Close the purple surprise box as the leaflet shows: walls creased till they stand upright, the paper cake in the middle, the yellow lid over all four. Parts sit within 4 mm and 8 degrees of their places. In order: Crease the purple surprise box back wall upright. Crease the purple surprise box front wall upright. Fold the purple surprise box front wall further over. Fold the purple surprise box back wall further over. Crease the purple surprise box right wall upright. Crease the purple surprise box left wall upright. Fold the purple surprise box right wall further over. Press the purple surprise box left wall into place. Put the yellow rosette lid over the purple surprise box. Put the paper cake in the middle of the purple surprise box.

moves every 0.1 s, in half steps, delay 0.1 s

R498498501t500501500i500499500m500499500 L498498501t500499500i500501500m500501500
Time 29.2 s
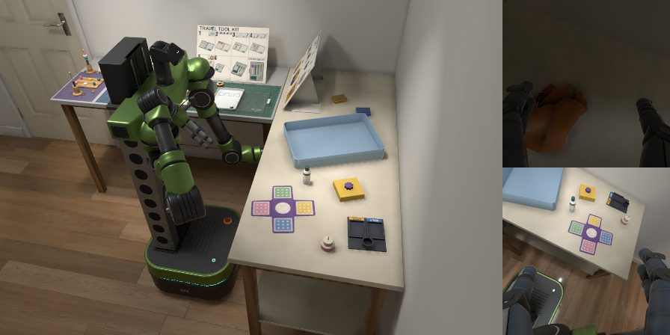C542 R444716531567574495524472407127t500425646i512574647m488574647e436719452 L567873618554579470482475405126t500575645i512426647m488426647e454831647

R502496499504500501500t500509500i500491500m500491500 L485504498t500491500i500509500m500509500
R508490498509502504500t500512500i500488500m500488500 L463514496499500498500t500488500i500512500m500512500
R515486494517504508500t500511500i500489500m500489500 L437524491499498496500t500489500i500511500m500511500
R523480491522506510500t500510499i500490499m500490499 L411530488498498494500t500489500i500511500m500511500
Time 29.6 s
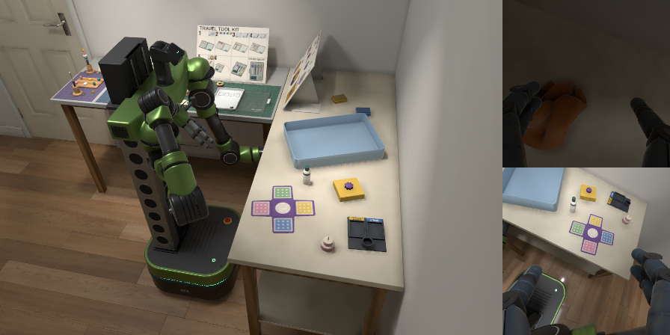C542 R445715530566575498524475406112t500435646i512563647m488563647e438720452 L563874618554578470482476405112t500565646i512436647m488436647e452832646

R531476491527508515500t500511500i500489500m500489500 L394530487500496492500t500489500i500511500m500511500
R539472491530510516500t500511500i500489500m500489500 L384526485502496491500t500489500i500511500m500511500
R548472495533514520500t500512500i500488500m500488500 L379518485504496493500t500489500i500511500m500511500
R553472497533516522500t500511500i500489500m500489500 L377510483507496494500t500489500i500511500m500511500
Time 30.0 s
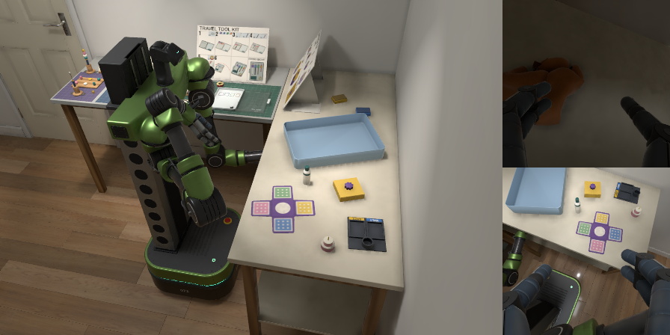C542 R450712529560580506522491403090t500446646i512553647m488553647e450727457 L548879616558576471483476404090t500554646i512447647m488447647e433835645

R556474501531516522500t500511500i500489500m500489500 L375500484508496498500t500489500i500511500m500511500
R557478504531516522500t500511500i500488500m500488500 L375490484510498499500t500489500i500511500m500511500
R560484506531516522500t500512500i500488500m500488500 L376480488511498503500t500489500i500512500m500512500
R562490507532516524500t500512500i500488500m500488500 L379474491512500505500t500488500i500512500m500512500
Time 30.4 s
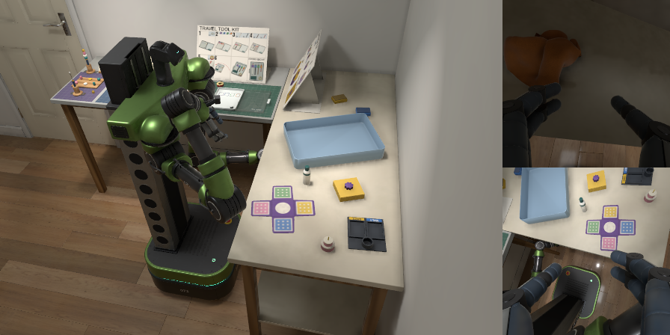C542 R461707529549585519511516402060t500461646i512537647m488537647e464734466 L524879613560577477485482403061t500539646i512462647m488462647e410833645

R564498505532514524500t500512500i500488500m500488500 L380470497510500507500t500488500i500512500m500512500
R566508504532514524500t500513500i500487500m500487500 L380468501510500507500t500487500i500513500m500513500
R565516502531512522500t500513500i500487500m500487500 L379468507508498506500t500487500i500513500m500513500
R561522501531510520500t500513500i500487500m500487500 L380470511507498502500t500487500i500513500m500513500
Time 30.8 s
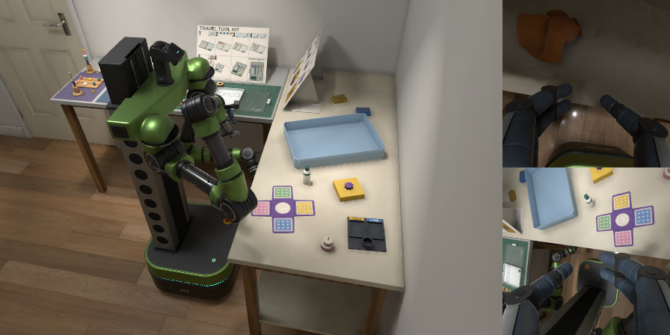C542 R472707530538587532499535406030t500476646i512523647m488523647e473744474 L503874612557580482486489402032t500525646i512476647m488476647e390827649

R554522499528508517500t500503499i500497499m500497499 L390476515504498501500t500497499i500502499m500503499
R546522499523508514500t500507497i500494498m500494498 L404482515t500494497i500505498m500505498
R532518501515506510500t500502499i500498499m500498499 L433488513t500498499i500502499m500502499
R517510501t500506499i500496499m500496499 L463492509t500494499i500505499m500504499
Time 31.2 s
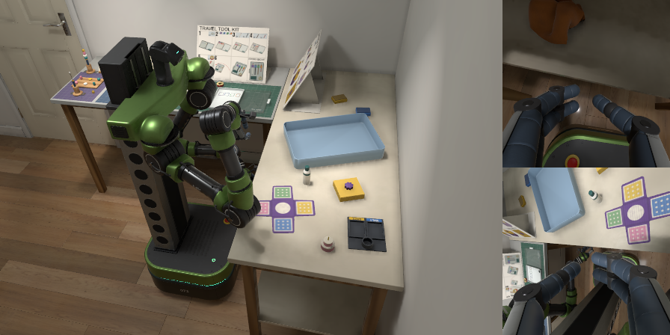C542 R481711529531585544491548413015t500484645i512515646m488515646e475756479 L486870615556581485487491401016t500517645i512483646m488484646e372816653

Rt500506499i500495499m500495499 Lt500493499i500506499m500506499
R501500502500500500500t500507498i500494499m500494499 Lt500493498i500506499m500506499
Rt500498501i500502501m500502501 Lt500501501i500501501m500501501
Rt500500501i500500501m500500501 Lt500502501i500498501m500498501
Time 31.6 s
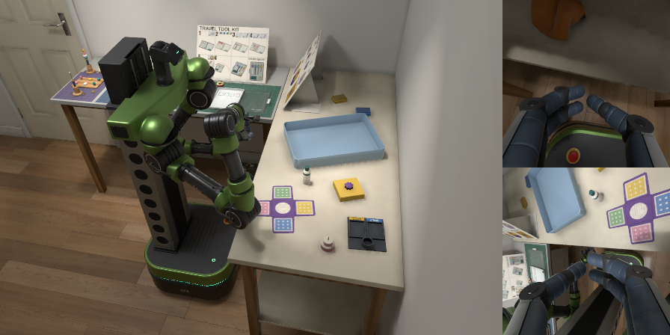C542 R483712529529584546488551415000t500492643i512509645m488509645e475759480 L481869616556581485487491401001t500508643i512490645m488490645e368813653

Rt500496502i500502501m500502501 L500500500t500499500i500501500m500501500
R496498501 Lt500501500i500500501m500500501
R495496504 Lt500498499i500503499m500503499
Lt500503502i500499501m500499501
hold
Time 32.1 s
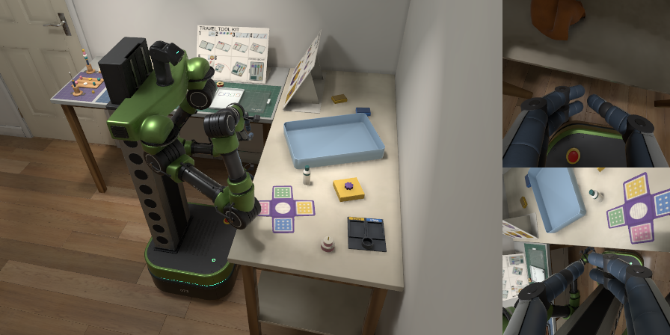C542 R483712529529584546488551415006t500488645i512511646m488511646e475759480 L481869615556581485487491401003t500510644i512490646m488490646e368813653

hold
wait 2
R499496502 L498498501
R499492502e500494500 L498492501e499492502
R499484502e500488500 L498486501e499486502
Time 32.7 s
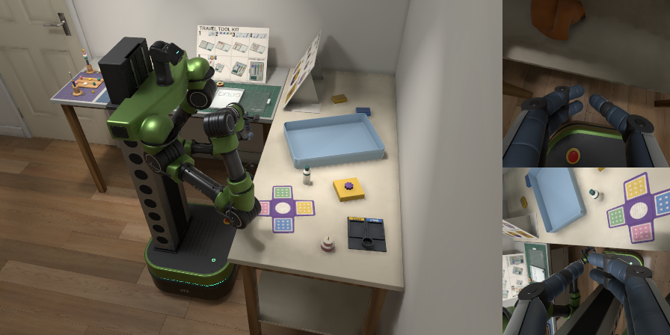C542 R483712530529584546488551415006t500488645i512511646m488511646e476759480 L481869615556581485487491401007t500513646i512489647m488489647e368813653

R496478501e498480499 L499478502e501476502
R496470501e498472499 L501470502e501470502
R498462501e500464500 L501462502e501462502
R499454502e500456500 L500454500e501456502
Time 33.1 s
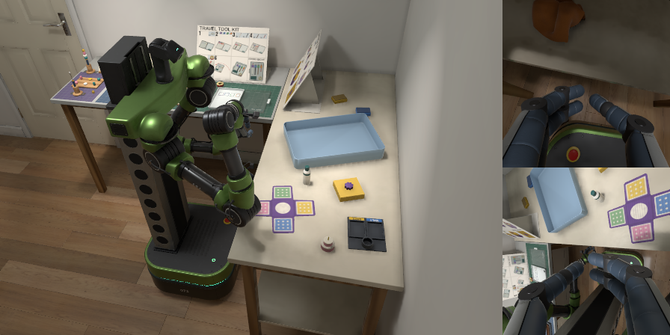C542 R483708530529584546488551415006t500488645i512511646m488511646e475755480 L481866616556581485487491401007t500513646i512489647m488489647e368809654

R499446502e500448500 L498446501e499450502
R499438502e502440499 L498440501e498448501
R499438502e502440499 L499438502e498448501
R499440502e502442499 L499442502e500448500
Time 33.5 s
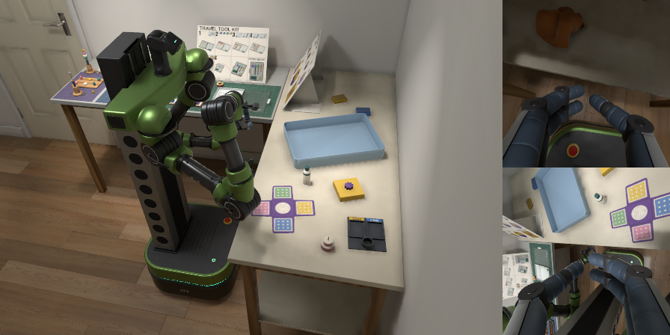C542 R483699530529584546488551415006t500488645i512511646m488511646e476746480 L481857615556581485487491401007t500513646i512489647m488489647e368801654

R499444502e500446500 L498444501e501448502
R498446501e500448500 L498446501e501448502
R496446501e499448498 L500448500e501448502
R496446501e500448500 L501448502e500448500
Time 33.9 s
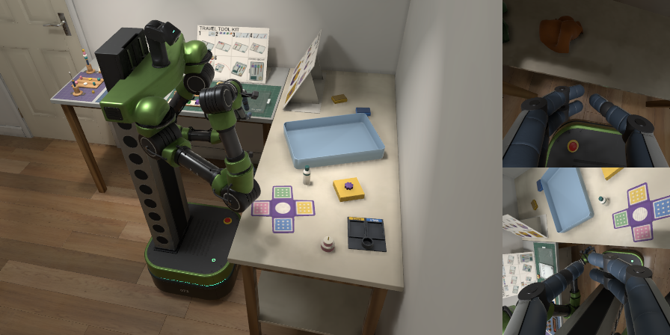C542 R483689530529584546488551415006t500488645i512511646m488511646e476736480 L481847615556581485487491401007t500513646i512489647m488489647e368792654

R497446503e500448500 L501446502e500448500
R499448502e500450500 L499448502e500448500
R499448502e500450500 L498448501e501448502
R499448502e500450500 L498450501e501448502
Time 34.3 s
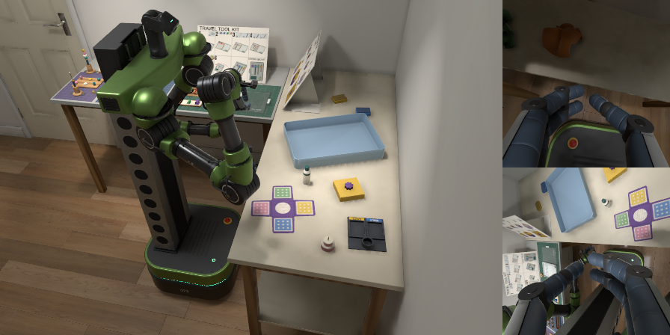C542 R483680530529584546488551415006t500488645i512511646m488511646e476727480 L482838615556581485487491401007t500513646i512489647m488489647e368783654

R499446502e500448500 L498446501e501448502
R499446502e500448500 L499448502e500448500
R499448502e500450500 L499448502e500448500
R497450503e500452500 L499450502e501448502
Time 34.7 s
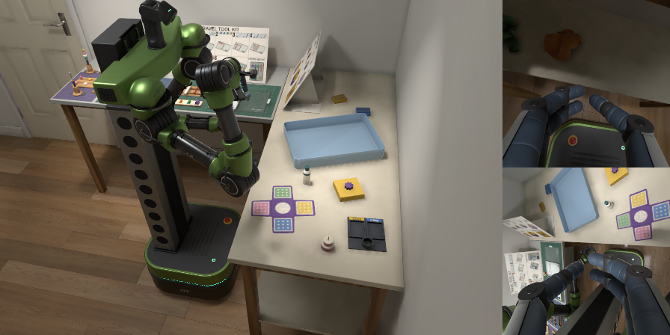C542 R483671530529584546488551415006t500488645i512511646m488511646e476718480 L481829615556581485487491401007t500513646i512489647m488489647e368774654

R497446503e500448500 L500446500e501448502
R497446503e500448500 L500446500e501448502
R498446501e500448500 L500448500e501448502
R498446501e500448500 L499446502e500448500
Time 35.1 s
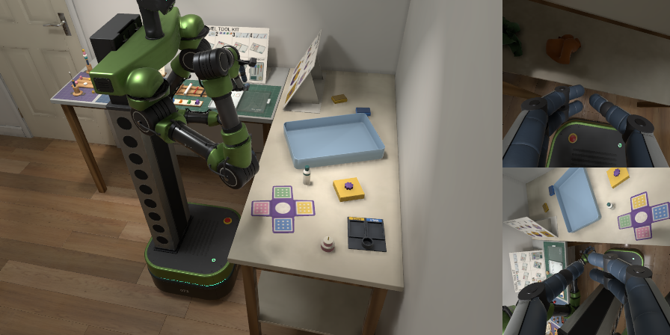C542 R483662530529584546488551415006t500488645i512511646m488511646e476709480 L481820615556581485487491401007t500513646i512489647m488489647e368765654

R498446501e500448500 L499448502e500448500
R497448503e500450500 L499448502e500448500
R497446503e500448500 L498448501e501448502
R499448502e500450500 L498448501e501448502
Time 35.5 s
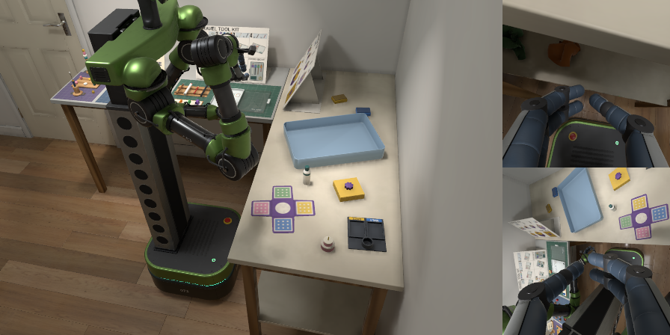C542 R483653530529584546488551415006t500488645i512511646m488511646e476700480 L481811615556581485487491401007t500513646i512489647m488489647e368756654

R499446502e500448500 L498446501e501448502
R499448502e500450500 L499448502e500448500
R497446503e500448500 L499448502e500448500
R497446503e500448500 L499448502e500448500
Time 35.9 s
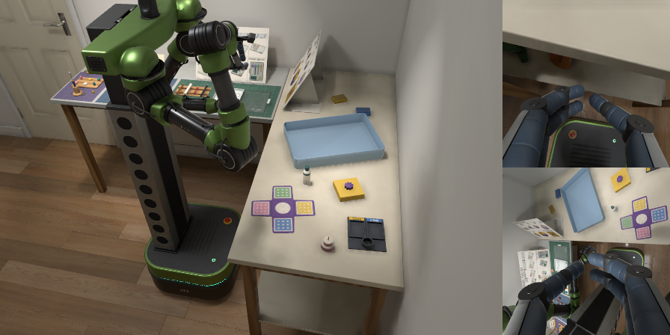C542 R483644530529584546488551415006t500488645i512511646m488511646e476691480 L481802615556581485487491401007t500513646i512489647m488489647e368746654

R497446503e500448500 L498448501e501448502
R499446502e500448500 L498446501e501448502
R499446502e500450500 L499446502e501448502
R499446502e500450500 L499446502e500448500
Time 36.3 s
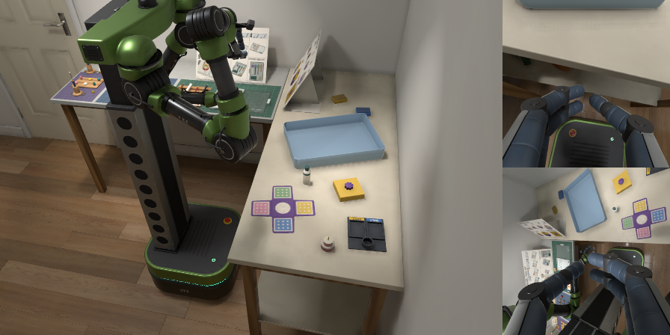C542 R483635530529584546488551415006t500488645i512511646m488511646e476682480 L481793615556581485487491401007t500513646i512489647m488489647e368737654

R497448503e500450500 L499448502e500448500
R497448503e500450500 L498448501e501448502
R497448503e500450500 L499448502e501448502
R499446502e500448500 L499446502e501448502
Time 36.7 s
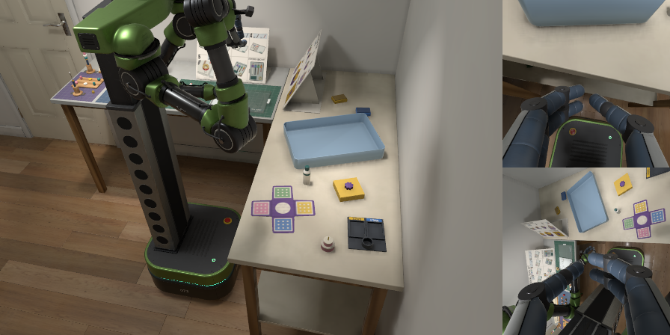C542 R483626530529584546488551415006t500488645i512511646m488511646e476673480 L481784615556581485487491401007t500513646i512489647m488489647e368728654

R499446502e500450500 L501448502e500448500
R499450502e498454501 L500452500e502448501
R496458501e498460501 L498458501e502448501
R496466501e498470501 L499466502e501458502
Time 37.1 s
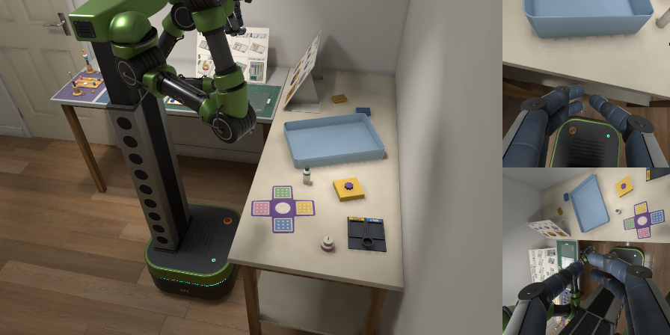C542 R483617530529584546488551415006t500488645i512511646m488511646e476664480 L482775615556581485487491401007t500513646i512489647m488489647e368719654

R497474503 L499474502e500470500
R497482503 L499482502e500484500
hold
hold
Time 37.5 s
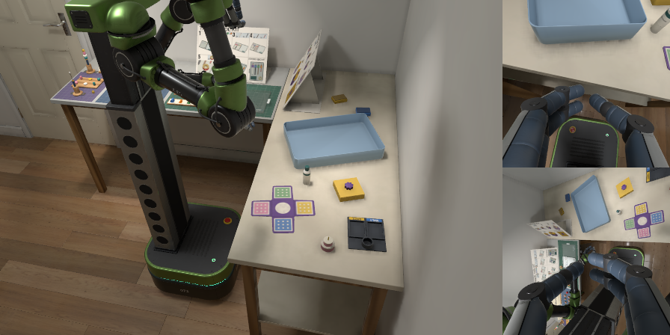C542 R483612530529584546488551415006t500488645i512511646m488511646e475659480 L481770615556581485487491401007t500513646i512489647m488489647e368713654

hold
hold
B501496498
B502486494
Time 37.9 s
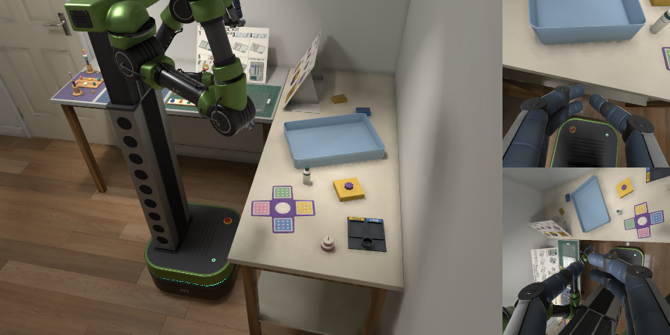C542 R483612530529584546488551415006t500488645i512511646m488511646e475659480 L481769615556581485487491401007t500513646i512489647m488489647e368713654

B504473489
L498498492 B506461484
B507452480
B508446477
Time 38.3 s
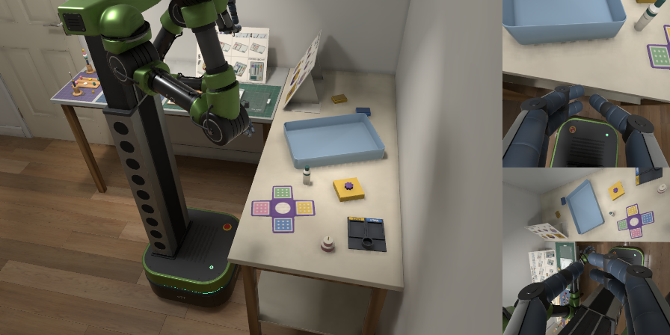C542 R479612515531584545485551415006t500488645i512511646m488511646e471659467 L481770600556581483483491402007t500513646i512489647m488489647e369713644

B508444476
B508446477
B507452480
B506460483
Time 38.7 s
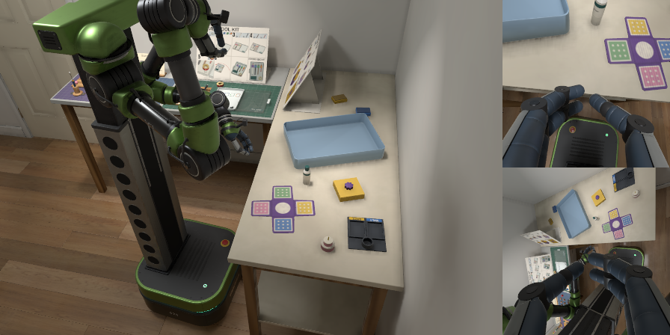C542 R471612483534584543479551417006t500488645i512511646m488511646e460659439 L479769569554581479476491403007t500513646i512489647m488489647e370713622

B504471487
B502484493
hold
hold
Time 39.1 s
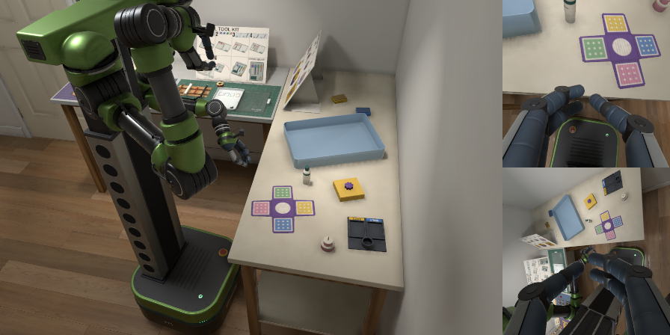C542 R466612469535584542477552418006t500488645i512511646m488511646e453658423 L477769555554581478473492404007t500513646i512489647m488489647e369713609

hold
hold
hold
hold
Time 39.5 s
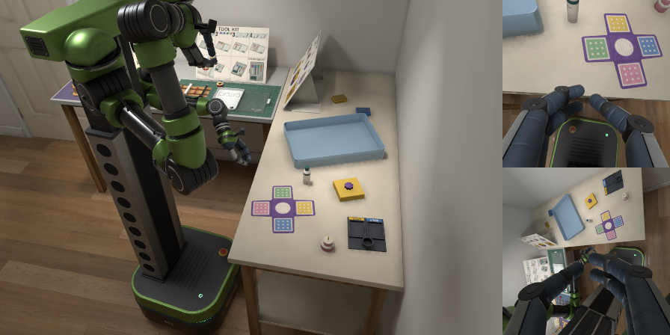C542 R467612472535584541476551417006t500488645i512511646m488511646e452659423 L477770557554581477473491404007t500513646i512489647m488489647e370713610

hold
hold
hold
R499498507 E501502
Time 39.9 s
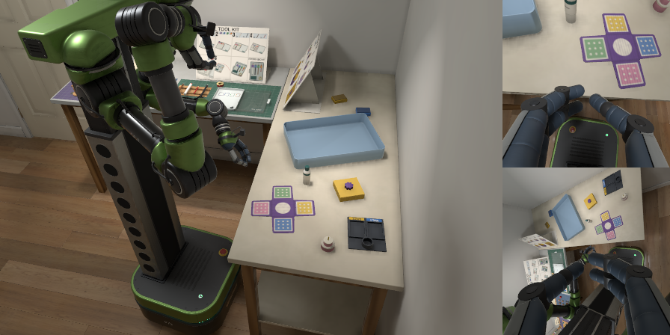C542 R466612471535584542476551417006t500488645i512511646m488511646e452659423 L477769556554581477473491404007t500513646i512489647m488489647e370713610

E507519
E517547
E527575
E531588
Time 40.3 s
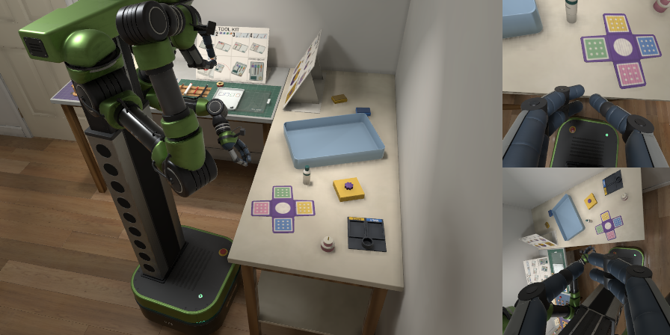C542 R466612471535584542477551417006t500488645i512511646m488511646e452659423 L477769556554581477473491404007t500513646i512489647m488489647e370713610

E528580
E519553
hold
hold
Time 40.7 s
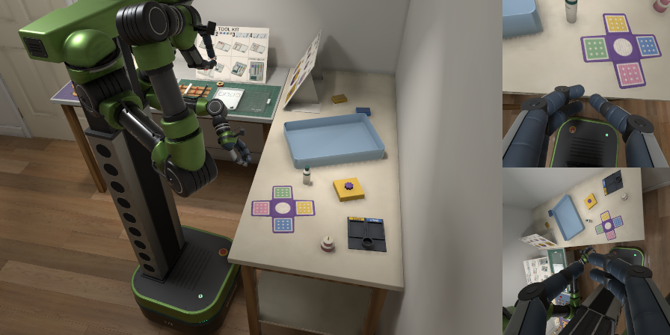C542 R466612471535584542477551417006t500488645i512511646m488511646e452659423 L477769556554581477473491404007t500513646i512489647m488489647e370713610

hold
hold
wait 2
R516516500511502501500 L510494499504508493500
R538538494524504504500 L524488498509516485500
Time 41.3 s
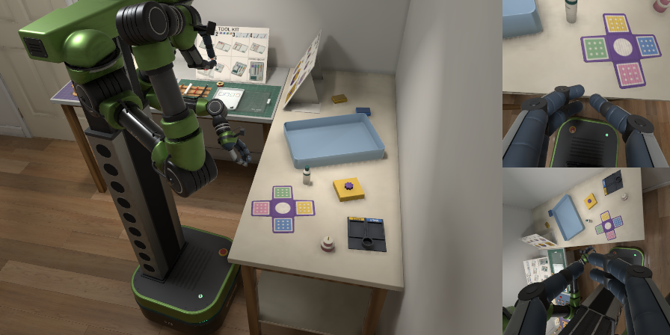C542 R466612471535584542477551417006t500488645i512511646m488511646e452659423 L477769556554581477473491404007t500513646i512489647m488489647e370713610

R563564489541506506500 L540482496514526476500
R581582485552508509500 L550478493519532468500
R593598484560512509500 L555474490521538463500
R598608487565516510500 L559470489523542461500
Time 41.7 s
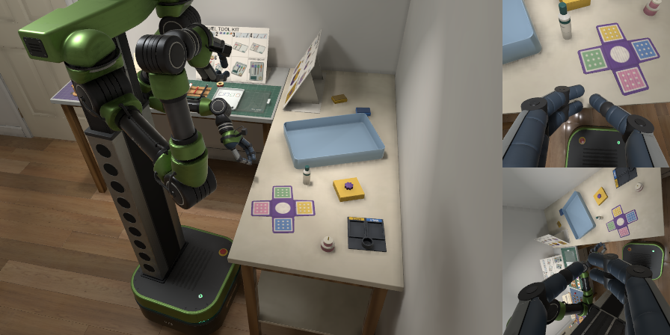C542 R474619470534577554473563427006t500488645i512511646m488511646e449676428 L482767556559577476463499407007t500513646i512489647m488489647e373716608

R598614489567518509500 L559468487522544459500
R599616490567520509500 L559468487524546458500
R597618491565520512500 L556468483524546458500
R595620493565520512500 L553468482524548458500
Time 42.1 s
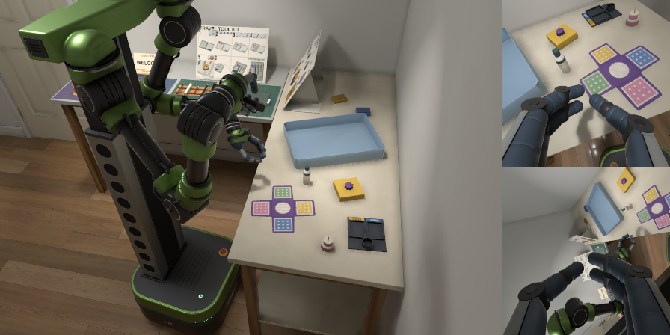C542 R493639467537549579463586464006t500488645i512511646m488511646e439704442 L494761552570563468442526423007t500513646i512489647m488489647e380721604

R595622498565522512500 L550470478522548459500
R593622500565522512500 L548472477523548461500
R594622502566524516500 L543474476523548461500
R592620505566526516500 L541474475523548461500
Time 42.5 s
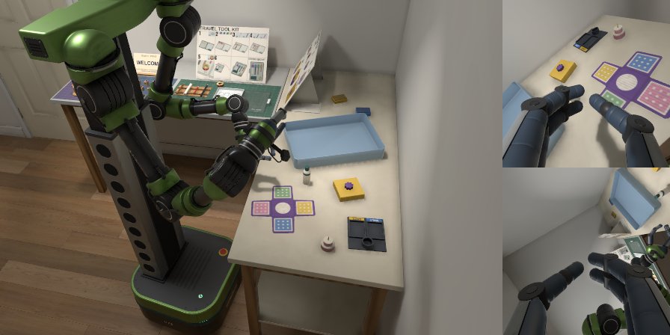C542 R511660466545519588455589504006t500488645i512511646m488511646e427721459 L503756548573551455432551447007t500513646i512489647m488489647e390726601

R590618505565528520500 L538478473523550461500
R588614504563530521500 L536482472523550463500
R585606502562532525500 L534486472523550463500
R583600501561534527500 L532488473524550465500
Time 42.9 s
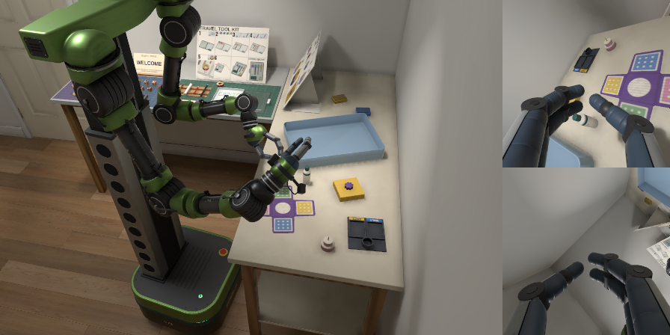C542 R527680466557490581450574545006t500488645i512511646m488511646e418728471 L510752543568541440435572476007t500513646i512489647m488489647e400730599

R579590502560534530500 L530492473524552465500
R577582500558534532500 L528496472524552467500
R571578502557532537500 L526502472524552467500
R567574503556530541500 L526506472524552467500
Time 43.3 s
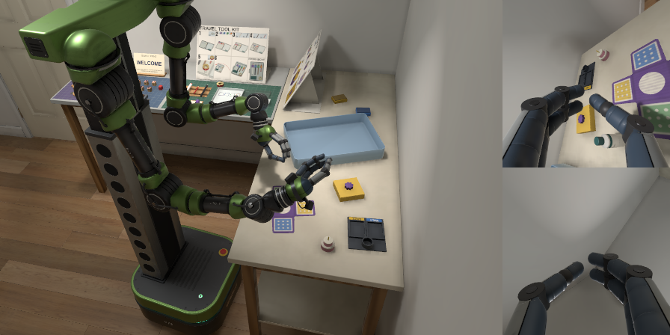C542 R542696465575475562452543576006t500488645i512511646m488511646e413731479 L515751538556537426450586505007t500513646i512489647m488489647e411733597

R558574507555528545500 L524510475525554469500
R550572510553524546500 L524514475525554469500
R537574513554522548500 L523518477523554471500
R526574514553520550500 L523524477523556471500
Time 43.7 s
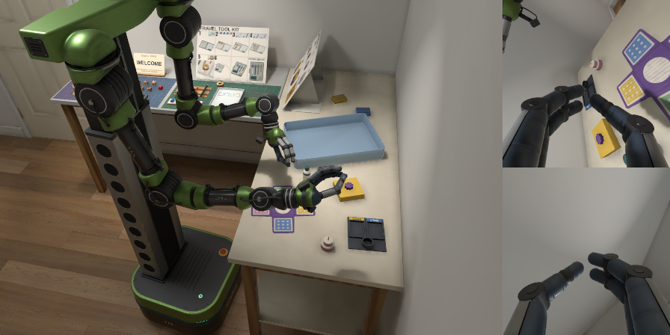C542 R553710465589478539460503592006t500488645i512511646m488511646e413731483 L519752533537539416473591531007t500513646i512489647m488489647e422735594

R512576515553520550500 L525528479524556473500
R499576513551518551500 L525530479526556472500
R483576513551518553500 L525534479526556474500
R470574512551518553500 L525538479526556474500
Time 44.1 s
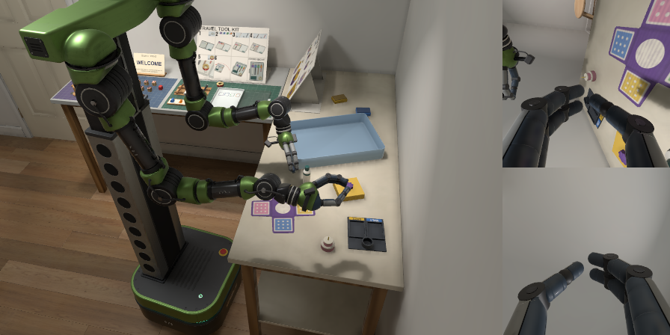C542 R557724467597495524476464590006t500488645i512511646m488511646e414731485 L524757529515547413502588547007t500513646i512489647m488489647e433735591

R456572514551520551500 L527540478526556474500
R444572517553520550500 L529542476527556476500
R431572522553522550500 L530544473527556476500
R421572529552524548500 L530546473527556478500
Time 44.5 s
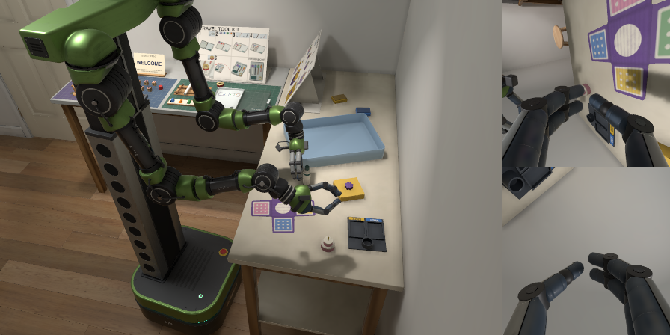C542 R551738469597519515501434575006t500488645i512511646m488511646e412732486 L528765525494559419533577554007t500513646i512489647m488489647e445733587

R409574539552524546500 L528544474527558478500
R401576549552524546500 L526542474527558478500
R396580561551524544500 L527538476527556478500
R399580570549524543500 L525534477528556480500
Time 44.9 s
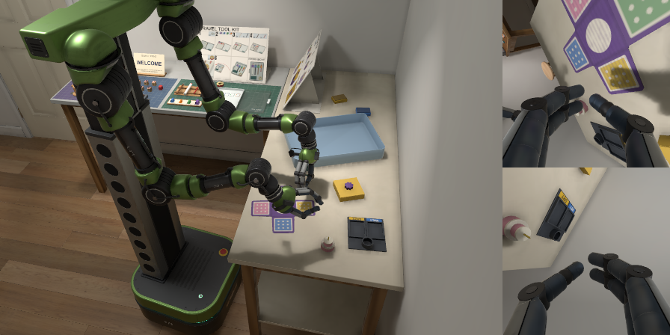C542 R536751476591541511531418548006t500488645i512511646m488511646e407733488 L533773520477573435560563549007t500513646i512489647m488489647e456730581

R403582579546524540500 L525530479528556480500
R413582587544524540500 L526528481528558480500
R429584597542524541500 L526526483528556482500
R445582605539524539500 L527522485528556482500
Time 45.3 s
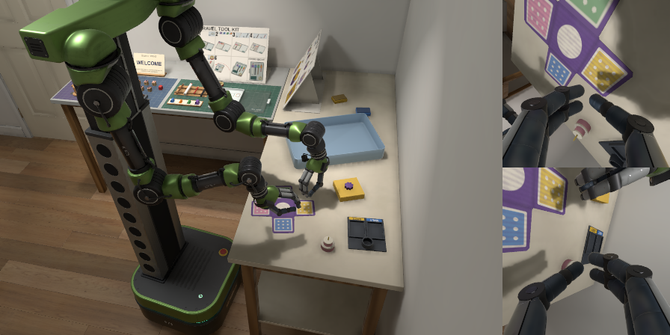C542 R519766489580559512556419518006t500488645i512511646m488511646e399734489 L537780517467585458581548533007t500513646i512489647m488489647e464726574

R465576609535522538500 L524520488526550483500
R482566604530520534500 L520520491525546485500
R496550588524516527500 L513522494521536486500
R502534570518510520500 L507522496516526490500
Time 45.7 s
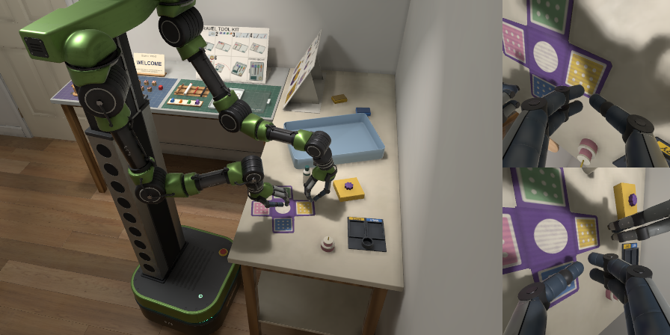C542 R512780507567572516574433493006t500488645i512511646m488511646e401734491 L542784515467593484593536512007t500513646i512489647m488489647e470721567

R505518542511506511500 L504516499509516494500
L500508500
hold
hold
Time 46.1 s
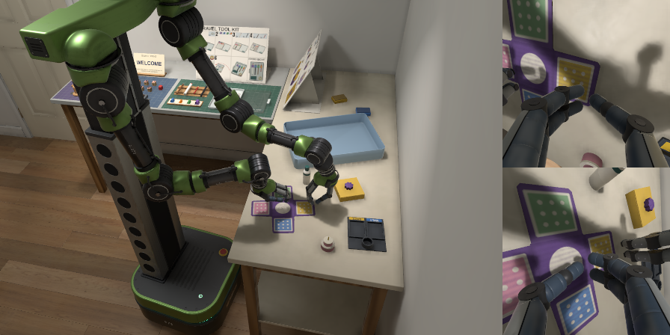C542 R512785516562577519579441484006t500488645i512511646m488511646e406733492 L544787515469595494595531503007t500513646i512489647m488489647e471719565

hold
hold
L498498501
R499500498
L496496501
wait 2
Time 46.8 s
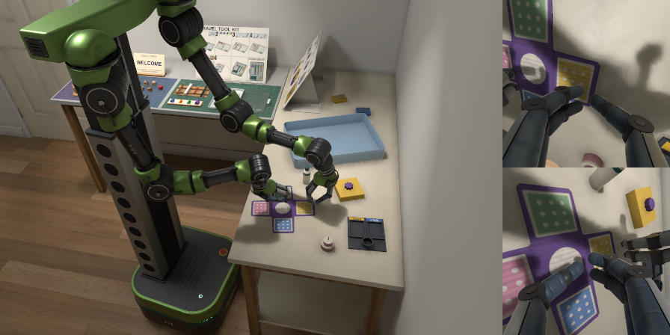C542 R513785516561577519579441483006t500488645i512511646m488511646e406733492 L543787515469595494595531502007t500513646i512489647m488489647e471720565

hold
R496516501 L498512501
R494534502 L500524500499498498500
R494544502 L500532500
R496540501 L500532500
